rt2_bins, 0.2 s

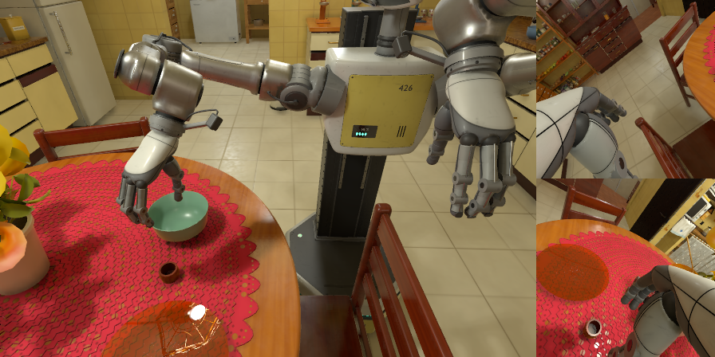R 485 -516 179, 0 0 -100, 85 -53 0, 65, tips 12 10 134, 25 90 135, 6 91 135, -11 92 131. L 550 -43 303, 0 0 -100, -100 0 0, 104, tips 9 10 133, 25 -112 135, 6 -113 135, -11 -113 131. Camera 909 -280 564, -80 -5 -59, -5 100 -2

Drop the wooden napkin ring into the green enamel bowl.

0 143 121 99 128 129 110 100 128 130 128 128 128 128 128 128 128 128 128 128 128 128 128 128 128 128 0 128 128 128 128 128 128 128 128 128 128 128 128
